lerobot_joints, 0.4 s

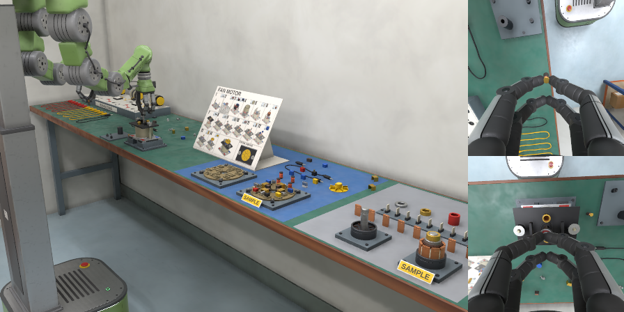R joints -34 15 40 57 122 145 66, 494 80 156, -1 0 -100, 0 100 0, 0, tips 19 -9 145, 18 5 143, -18 7 144, -18 -6 145. L joints 42 -22 78 57 61 -149 11, 372 461 175, 0 -1 -100, -99 14 0, 4, tips 19 10 146, 18 -10 146, -18 -4 145, -18 6 145. Torso joints 757. Base. Camera -548 -1906 641, 58 75 -30, 79 -62 -2
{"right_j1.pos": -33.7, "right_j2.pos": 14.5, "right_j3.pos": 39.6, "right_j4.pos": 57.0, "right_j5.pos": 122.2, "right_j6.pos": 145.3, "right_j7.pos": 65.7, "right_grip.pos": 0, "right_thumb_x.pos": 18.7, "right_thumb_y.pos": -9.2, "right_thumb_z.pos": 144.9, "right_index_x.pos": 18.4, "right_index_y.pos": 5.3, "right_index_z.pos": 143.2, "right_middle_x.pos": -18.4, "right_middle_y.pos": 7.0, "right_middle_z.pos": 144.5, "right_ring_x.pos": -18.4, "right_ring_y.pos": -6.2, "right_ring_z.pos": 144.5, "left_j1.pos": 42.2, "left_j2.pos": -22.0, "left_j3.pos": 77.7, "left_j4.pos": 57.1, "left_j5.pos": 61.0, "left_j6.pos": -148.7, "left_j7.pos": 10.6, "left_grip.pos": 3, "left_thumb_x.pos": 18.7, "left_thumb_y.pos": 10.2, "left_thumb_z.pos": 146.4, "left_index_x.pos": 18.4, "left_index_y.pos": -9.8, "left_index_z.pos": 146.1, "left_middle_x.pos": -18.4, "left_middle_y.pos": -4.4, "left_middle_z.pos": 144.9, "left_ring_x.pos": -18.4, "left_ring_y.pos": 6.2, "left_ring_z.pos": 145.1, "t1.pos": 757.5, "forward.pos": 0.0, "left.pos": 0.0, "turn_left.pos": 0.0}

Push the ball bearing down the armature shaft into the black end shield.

{"right_j1.pos": -33.8, "right_j2.pos": 14.5, "right_j3.pos": 41.2, "right_j4.pos": 56.3, "right_j5.pos": 120.8, "right_j6.pos": 147.0, "right_j7.pos": 64.4, "right_grip.pos": 13, "right_thumb_x.pos": 18.7, "right_thumb_y.pos": -17.2, "right_thumb_z.pos": 146.9, "right_index_x.pos": 18.4, "right_index_y.pos": 17.8, "right_index_z.pos": 146.5, "right_middle_x.pos": -18.4, "right_middle_y.pos": 17.3, "right_middle_z.pos": 146.5, "right_ring_x.pos": -18.4, "right_ring_y.pos": -17.7, "right_ring_z.pos": 146.6, "left_j1.pos": 42.3, "left_j2.pos": -22.0, "left_j3.pos": 77.6, "left_j4.pos": 57.3, "left_j5.pos": 60.9, "left_j6.pos": -148.6, "left_j7.pos": 10.5, "left_grip.pos": 0, "left_thumb_x.pos": 18.7, "left_thumb_y.pos": -3.3, "left_thumb_z.pos": 140.3, "left_index_x.pos": 18.4, "left_index_y.pos": 9.6, "left_index_z.pos": 136.9, "left_middle_x.pos": -18.4, "left_middle_y.pos": 11.8, "left_middle_z.pos": 136.7, "left_ring_x.pos": -18.4, "left_ring_y.pos": -10.6, "left_ring_z.pos": 136.6, "t1.pos": 757.9, "forward.pos": 0.0, "left.pos": 0.0, "turn_left.pos": 0.0}
